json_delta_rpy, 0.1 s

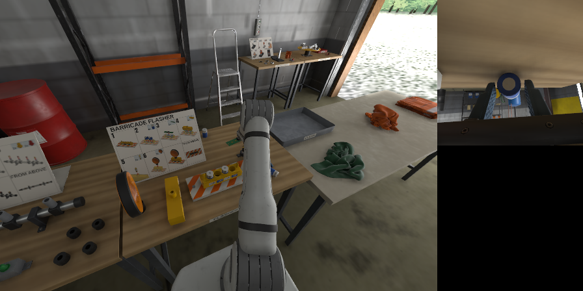R 438 -350 886, -73 -31 -61, 40 -92 -1, 41. Base. Camera 1 118 1559, 69 -29 -66, -38 -92 0

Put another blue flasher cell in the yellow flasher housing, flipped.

{"arm": {"position": {"x": -2.1, "y": -0.6, "z": -2.7}}}
